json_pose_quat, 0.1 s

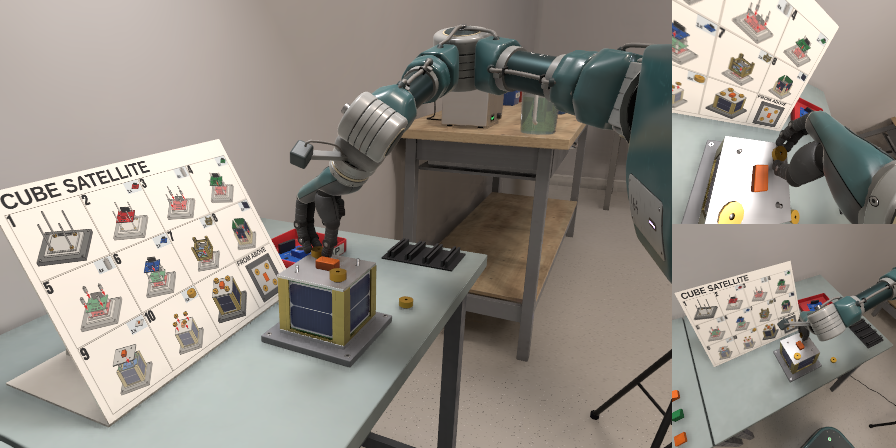R 511 -133 124, 0 0 -100, 80 -60 0, 20, tips 14 30 124, 24 65 126, 6 65 125, -9 41 56, -22 41 52. Base. Camera 269 620 420, 26 -91 -31, -96 -27 -1
{"arm": {"position": [0.511, -0.133, 0.124], "rotation": [0.000, 0.895, 0.446, 0.000], "gripper": 0.020, "thumb": [0.014, 0.030, 0.124], "index": [0.024, 0.065, 0.126], "middle": [0.006, 0.065, 0.125], "ring": [-0.009, 0.041, 0.056], "little": [-0.022, 0.041, 0.052]}, "base": [0.000, 0.000, 0.000]}

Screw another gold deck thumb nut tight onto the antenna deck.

{"arm": {"position": [0.510, -0.133, 0.126], "rotation": [0.000, 0.774, 0.633, 0.000], "gripper": 0.022, "thumb": [0.014, 0.029, 0.124], "index": [0.024, 0.066, 0.125], "little": [-0.021, 0.041, 0.052]}}
